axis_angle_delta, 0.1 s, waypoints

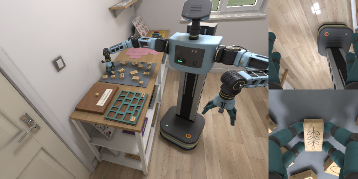R 230 -730 32, 0 0 -100, -98 -22 0, 27, tips 18 -21 132, 19 22 132, -19 22 131, -19 -22 131. L 431 286 181, 0 0 -100, 0 -100 0, 112, tips 19 66 131, 19 -66 131, -19 -66 131, -19 66 131. Base. Camera 1006 268 777, -57 -52 -64, -60 79 -12

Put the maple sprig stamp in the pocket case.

right position: 0.0 0.0 1.0; rotation: -0.49 -0.23 -0.84 0.6; gripper: 1.2; thumb: 0.0 0.3 -0.1; index: 0.0 -0.4 -0.1; middle: 0.0 -0.4 0.0; ring: 0.0 0.2 0.0
left position: 0.0 0.1 0.0; rotation: -0.66 -0.75 0.05 0.1
base: 0.0 0.0 0.0
